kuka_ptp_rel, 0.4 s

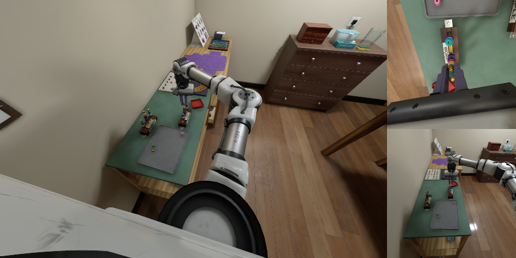R joints 15 93 -93 73 -86 88 -130, 817 229 140, 0 0 -100, -15 99 0, 13. Torso joints 633. Base. Camera 243 19 658, 60 16 -79, 25 -97 0

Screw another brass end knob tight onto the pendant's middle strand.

PTP_REL {A1 -0.03, A2 0.37, A3 -0.37, A4 -0.13, A5 0.55, A6 -0.17, A7 50.50}
GRIP(9.6)
SET_torso({t1 -1.0})
